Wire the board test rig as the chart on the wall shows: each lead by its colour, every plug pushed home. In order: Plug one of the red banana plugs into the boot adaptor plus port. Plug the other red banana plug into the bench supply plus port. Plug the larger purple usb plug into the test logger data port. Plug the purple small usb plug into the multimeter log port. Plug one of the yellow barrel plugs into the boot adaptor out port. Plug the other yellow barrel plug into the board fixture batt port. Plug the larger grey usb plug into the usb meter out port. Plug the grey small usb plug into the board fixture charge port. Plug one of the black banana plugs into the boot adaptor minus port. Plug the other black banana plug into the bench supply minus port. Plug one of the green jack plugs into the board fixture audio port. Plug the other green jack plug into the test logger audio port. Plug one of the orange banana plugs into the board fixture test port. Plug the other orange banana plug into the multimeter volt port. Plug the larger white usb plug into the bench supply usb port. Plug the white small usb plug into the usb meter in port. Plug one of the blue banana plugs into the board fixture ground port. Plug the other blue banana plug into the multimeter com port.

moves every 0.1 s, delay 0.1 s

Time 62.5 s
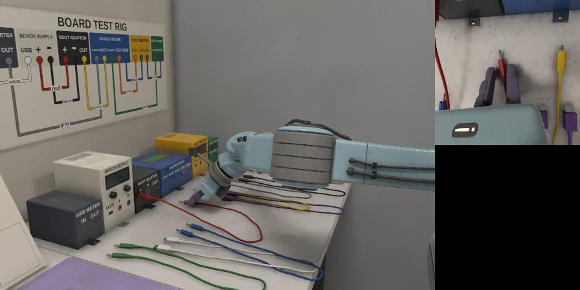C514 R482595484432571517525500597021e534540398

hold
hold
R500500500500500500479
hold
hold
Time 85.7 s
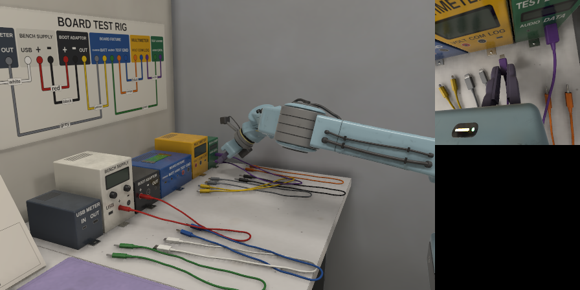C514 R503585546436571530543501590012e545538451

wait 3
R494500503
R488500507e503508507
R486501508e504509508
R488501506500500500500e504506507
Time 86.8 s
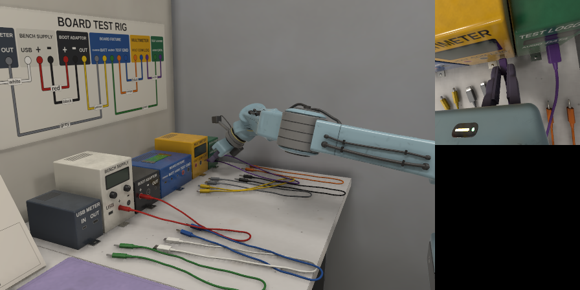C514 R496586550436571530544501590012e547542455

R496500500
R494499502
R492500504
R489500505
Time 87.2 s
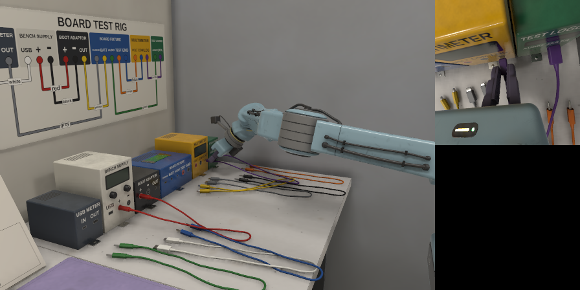C514 R495586550437572530543501590012e547542456

hold
hold
R499501500500500500500
hold
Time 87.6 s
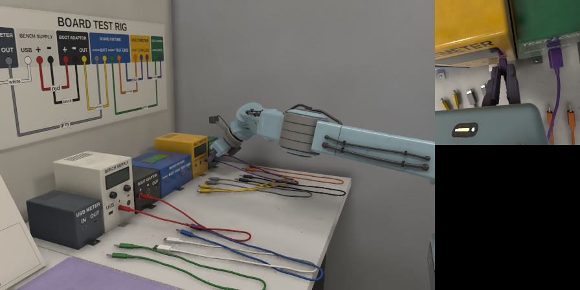C514 R495586551437572529543501590012e548542457

hold
R499501501
R500500500
hold
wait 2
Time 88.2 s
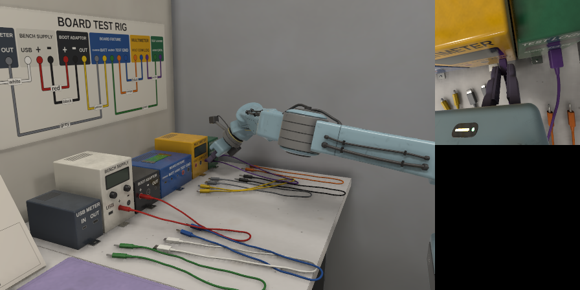C514 R495586551437572529543501590012e548542457

R500500500500500500510
R500500500500500500507
hold
hold
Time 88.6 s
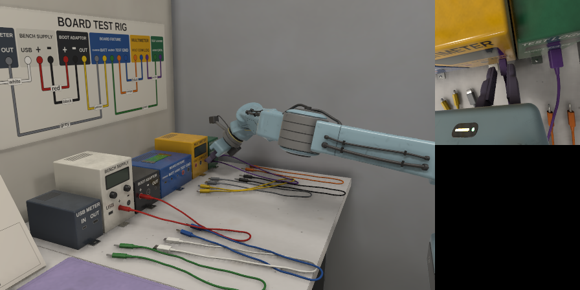C514 R495586551437572529543501590019e548542457

hold
R502496499501501501500
R505490498501501502500
R509484492
R514481483500500500503
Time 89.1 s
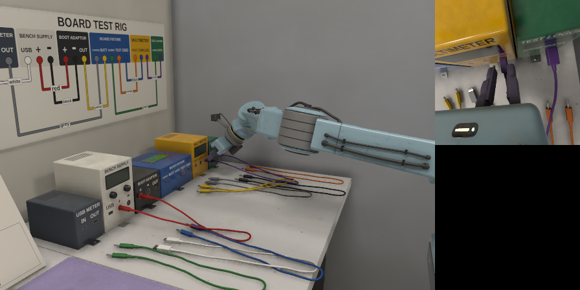C514 R496583550436571531544501590019e547541455

R514484471
R510492463
R505498458
R503501457500499500500e487493458
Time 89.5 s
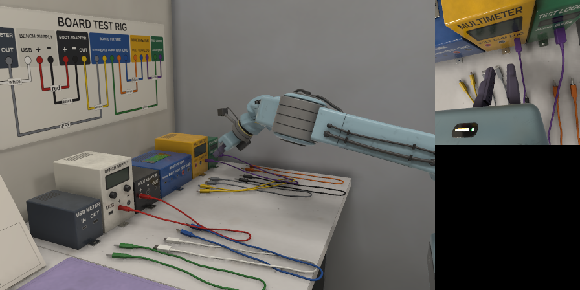C514 R501577534436571531544500590022e541531438

R503502457
R503503458
R502502458
R502501457500499499500
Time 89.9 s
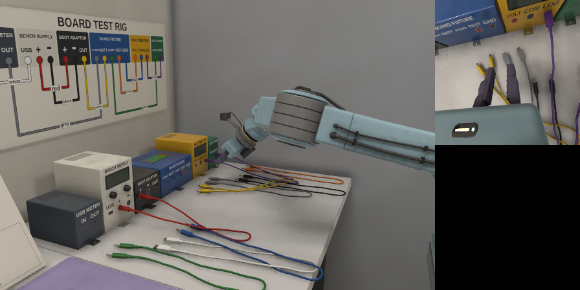C514 R503578516436570531543500590022e537528420

R501502460e497498462
R499505465e498501466
R496507476e498504477
R495507489
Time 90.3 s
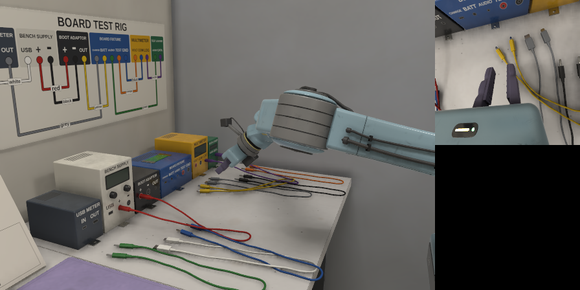C514 R502579502436571530542500591022e536527408

R496506497
hold
hold
hold
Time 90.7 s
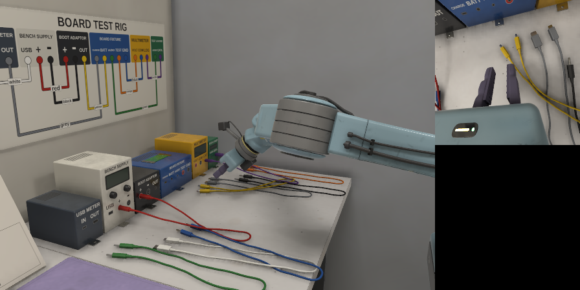C514 R501581500436571530542500591022e536529405

hold
R498502507500495500500
R496504513500489500500
R494507514500487500500
R492509509500486500500
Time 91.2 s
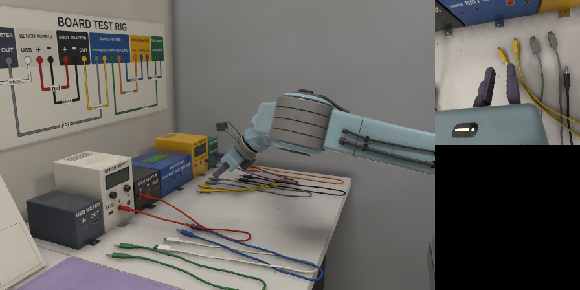C514 R500583505433571522531500595022e536529414

R491513504500484500500
R491514501500484500500
R491513500500484500500
R491514500499485500500
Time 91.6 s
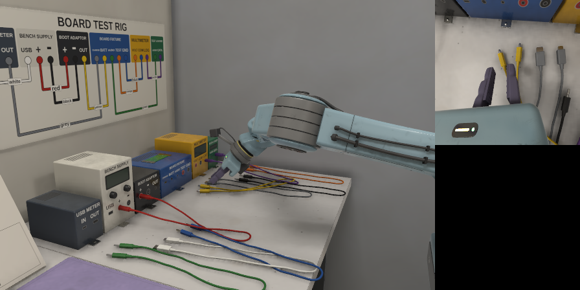C514 R496588506430571508510499599022e537530422

R491515500499491500500
R491514499500497500500
R493510499
R496507500e498510499
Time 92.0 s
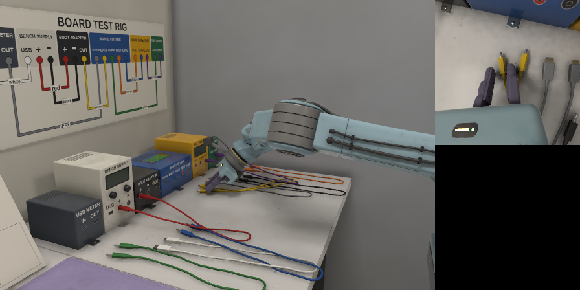C514 R492594505429571499499500600022e537535428

Re499506499
R499501500
hold
R500500500
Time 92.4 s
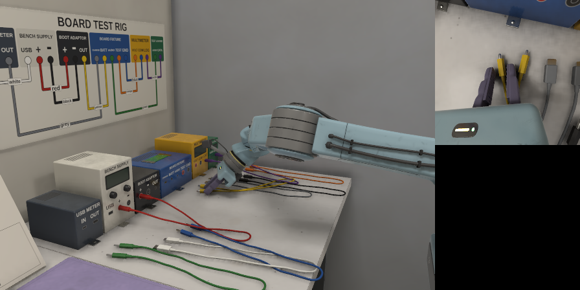C514 R491595506429571499499500600022e537536428

R500500500500500500478
R500500500
hold
hold
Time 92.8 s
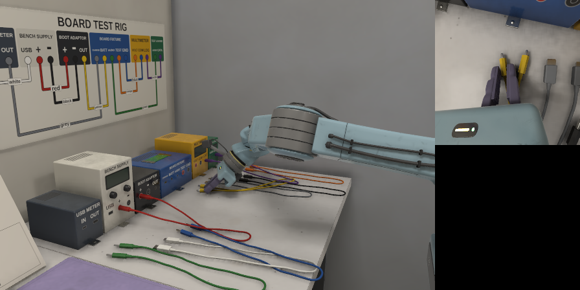C514 R491595506429571499499500600011e537536428

hold
hold
hold
hold
R500491500
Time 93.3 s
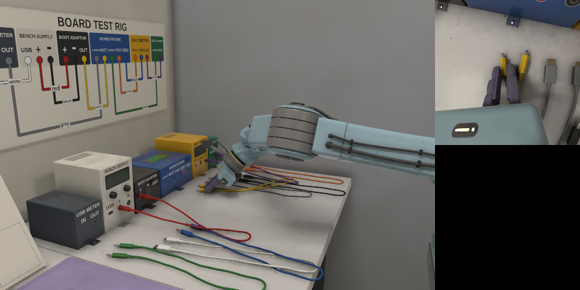C514 R491595506429571499499500600010e537536428

R500481499500501500500
R498471496500506500500
R494468491500510500500
R486473477500513500500e496489459
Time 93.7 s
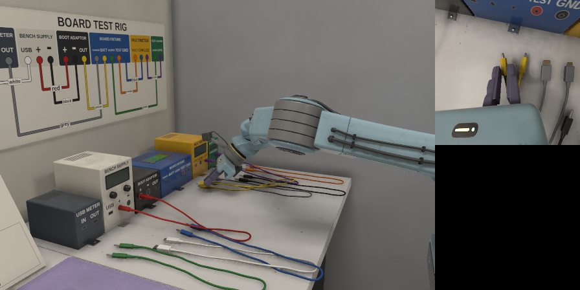C514 R491588505429571502502500600010e537532426

R478483465500514500500e494500447
R473494458501515500500
R473500459501515500500
R475507466500514500500
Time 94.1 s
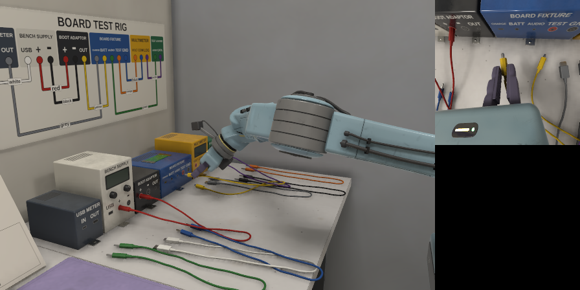C514 R481580490432571518526500597010e535531399

R478512478500512500500
R484513490500509500500
R489511496500507500500
R495507500500504500500
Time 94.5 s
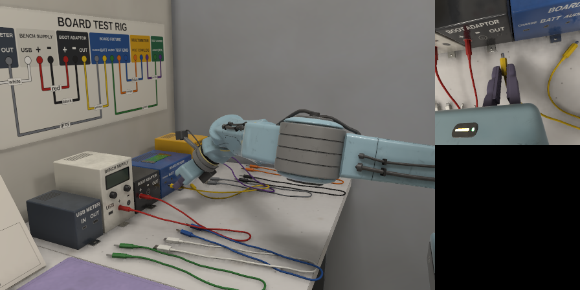C514 R473584481436571529541500591010e535537391

R498505500
R499502500
hold
hold
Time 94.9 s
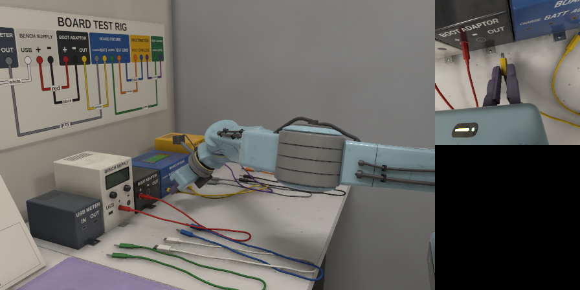C514 R472586481437571530543500590010e535538391

hold
hold
hold
R494500503
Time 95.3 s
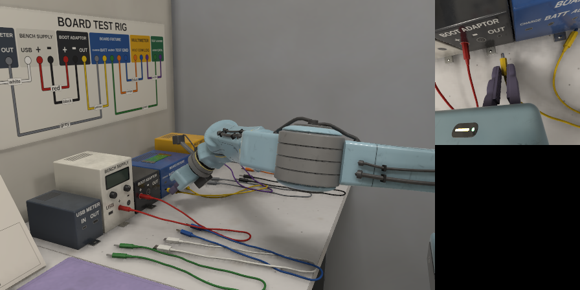C514 R472586481437571530543500590010e535538391

R488500506500499500500
R487500506
R489500505
R491500504e499506506
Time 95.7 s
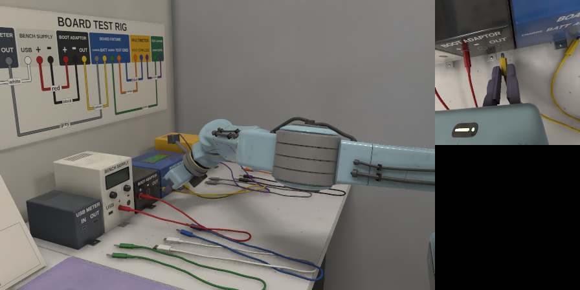C514 R468586483436571530542500591010e534539395

R493500504
R492500504
R490499505
R489500505
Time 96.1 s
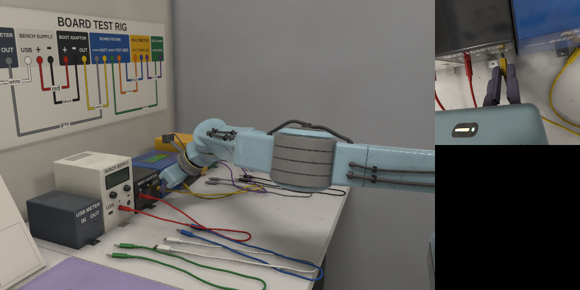C514 R464586485437572529542500591010e534541399

R490500505
hold
R493499503
hold
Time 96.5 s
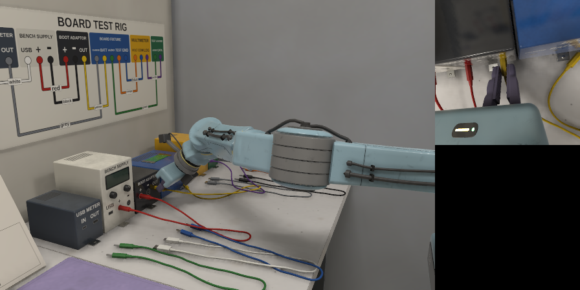C514 R463586486437572529542500591010e534541400

hold
R499501501500500500500
hold
hold
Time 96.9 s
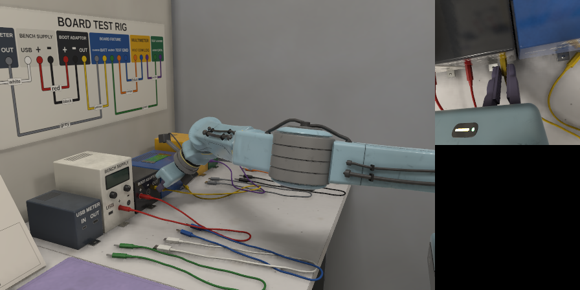C514 R463586486438573529542500591010e534540400

hold
R500500500
hold
hold
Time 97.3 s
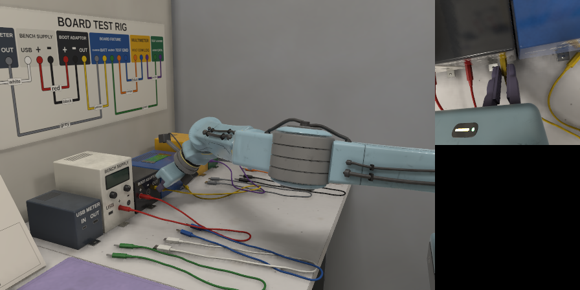C514 R463586486438573529542500591010e534540400

hold
R500500500500500500510
R500500500500500500508
hold
hold
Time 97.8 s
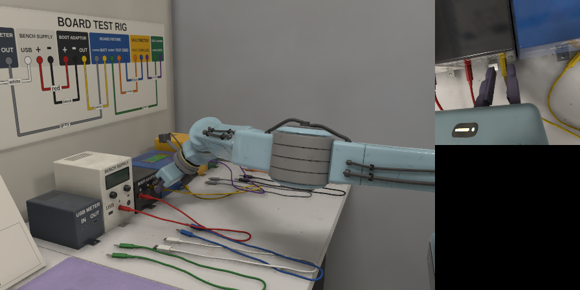C514 R463586486438573529542500591019e534540400

R500499500
R503494499501501502500
R507488498
R512485498
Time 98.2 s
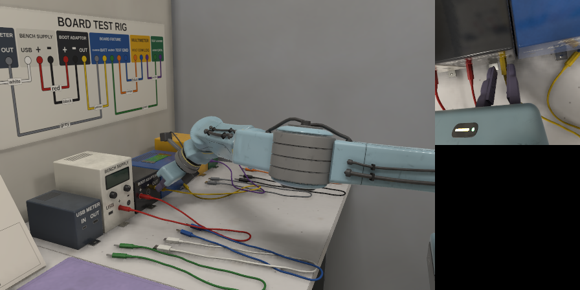C514 R465584485436571530543500590018e534539398

R515486500500502500504
R518488503500508500500
R519492507500514500500
R518496511500517500500
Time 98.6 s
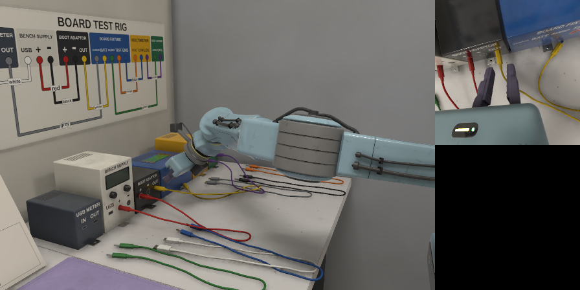C514 R472579487440571537553500585022e535535393

R518498514500518500500
R518500515500518500500e499509496
R517501515500517500500
R517502516500517500500
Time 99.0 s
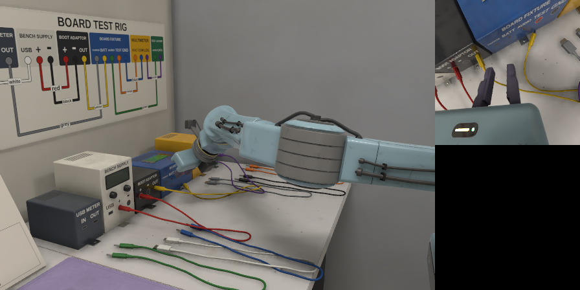C514 R480578493452571551573500569023e535537391

R517501517501517500500
R515503516501516500500
R511506516500513500500
R507506514500508500500
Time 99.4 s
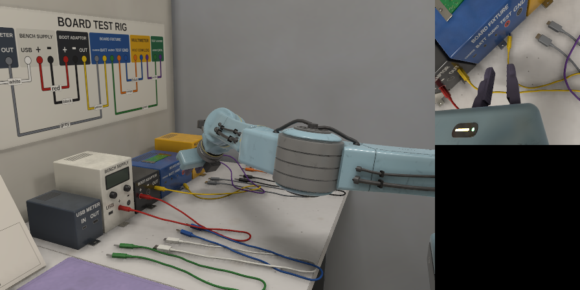C514 R486579499463571561586500551022e534540392

R502505508500504500500
R500503503
hold
hold
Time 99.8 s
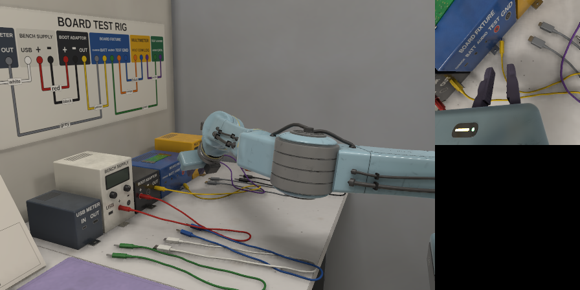C514 R487581502467571563589500546022e534542395

hold
hold
R492504504500497500491
R485510508500495500500
R486517510500493500500
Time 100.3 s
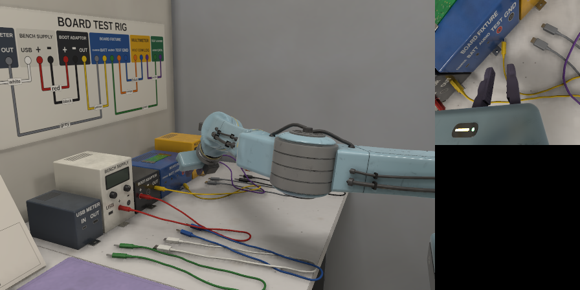C514 R484582503465571562587500549021e534542396

R491521508500492500500e498513514
R494523507500492500500e499515510
R495522505500494500500
R497516504500496500500
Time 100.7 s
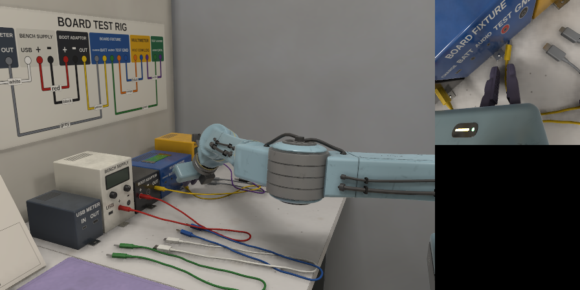C514 R480592507459571557581500559014e533548403

R498510503
R499504501
hold
R499500499
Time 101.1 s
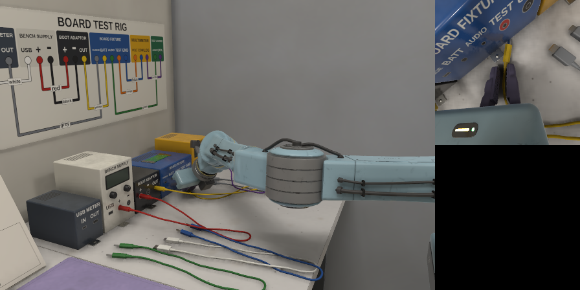C514 R480595508458571557580500560013e533550404

R497500498500500500486
hold
hold
hold
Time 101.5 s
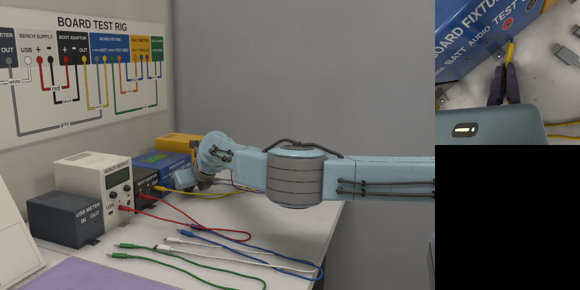C514 R479595507458571557580500560003e533550404

hold
hold
R502500497500495500500
R505500494500489500500
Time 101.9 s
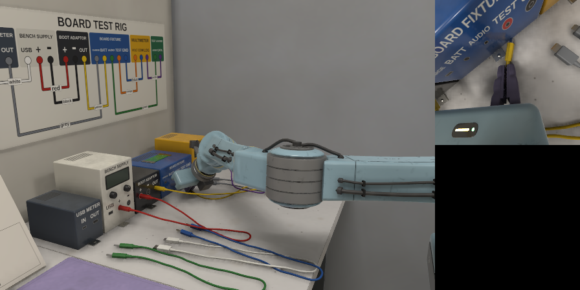C514 R479595507456571555578500562002e533549404

R506500493500486500500
R506500493500484500500
R505500493500483500500e500494505
R506499494500485500500e500496505
